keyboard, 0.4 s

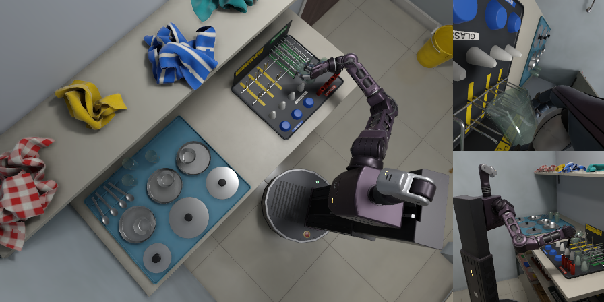R 357 1129 640, -73 42 53, -59 1 -81, 41, tips 13 12 104, 20 66 105, 5 66 105, -9 36 47, -18 35 43. Base. Camera 1290, 0 98 21, 100 0 0

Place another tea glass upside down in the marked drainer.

> a8 f40 w2 x15
